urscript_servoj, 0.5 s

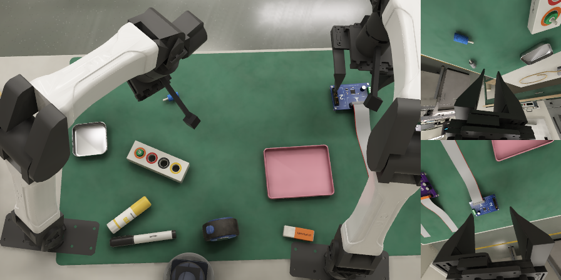R joints 0 28 70 85 88 -4, 398 -296 118, -6 3 -100, -7 100 4, 75. L joints 36 24 86 77 119 80, 361 133 81, 21 45 -87, -69 70 20, 26. Camera 13 -46 946, 29 3 -96, 10 -100 -1
servoj([0.0043, 0.4939, 1.2294, 1.4770, 1.5386, -0.0682]) # right
rq_move(0) # right
servoj([0.6364, 0.4136, 1.4938, 1.3504, 2.0797, 1.3977]) # left
rq_move(168) # left

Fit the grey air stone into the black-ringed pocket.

servoj([0.6499, 0.6330, 1.3446, 1.3750, 2.3367, 1.8227]) # left
